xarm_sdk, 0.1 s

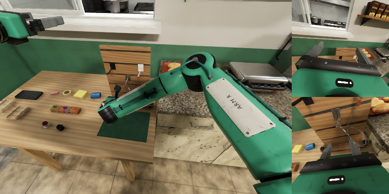R 652 111 193, 90 -13 -40, -15 -99 -1, 59. L 583 297 591, 94 -33 -7, -33 -94 -3, 110. Camera 138 0 677, 72 -3 -69, -4 -100 0
right.set_servo_cartesian([652.2, 111.5, 192.5, -178.9, -66.1, -9.6])
right.set_gripper_position(453)
left.set_servo_cartesian([582.6, 297.4, 591.4, -157.1, -85.6, -42.3])
left.set_gripper_position(850)

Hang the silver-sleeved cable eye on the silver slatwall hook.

right.set_servo_cartesian([617.7, 116.8, 229.7, -179.5, -64.6, -9.1])
left.set_servo_cartesian([582.7, 297.3, 591.6, -156.0, -85.6, -43.3])
